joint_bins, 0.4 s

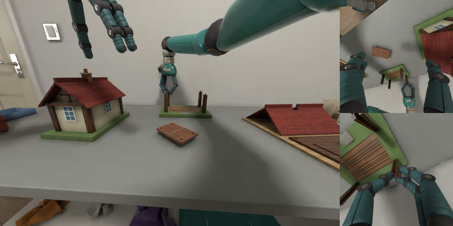R joints 90 67 -38 42 71 -99 -21, 614 -526 98, 0 0 -100, 97 22 0, 5, tips 0 -13 145, 12 13 146, -12 4 145. L joints 142 29 -84 85 -65 73 95, 441 -160 238, 4 -25 -97, 99 17 0, 126, tips 0 75 145, 12 -74 147, -12 -74 147. Torso joints 376. Base. Head -46 18. Camera 159 -67 183, 66 -68 -31, -72 -70 0

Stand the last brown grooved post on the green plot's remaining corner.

128 128 128 128 128 128 128 33 128 120 129 128 137 130 128 135 128 128 128 128 128 128 128 128 255 128 128 128 128 128 128 128 128 128 128 128 128 128 128 128
